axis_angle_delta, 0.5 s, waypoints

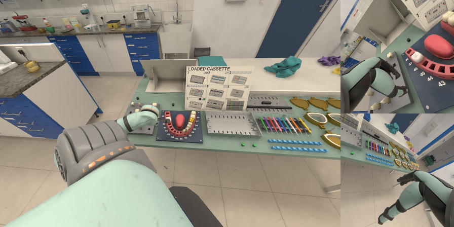R 439 -224 1041, 0 0 -100, 100 0 0, 81, tips 13 -10 103, 18 89 104, 3 90 105. L 265 474 880, 0 1 -100, -54 -84 -1, 17, tips 13 -19 105, 13 -60 106, 6 -37 62. Base. Head 52 45. Camera 77 66 1429, 39 55 -74, 78 -62 -5

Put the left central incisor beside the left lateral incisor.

right position: 0.0 0.0 0.0; rotation: 0.45 -0.89 -0.05 0.1
left position: -6.6 7.8 -1.0; rotation: 0.00 -0.01 -1.00 10.4; gripper: 1.7; thumb: 0.0 0.0 0.0; index: 0.0 0.0 0.0; middle: 0.0 0.0 0.0
base: 0.0 0.0 0.0
head: -0.1 0.0
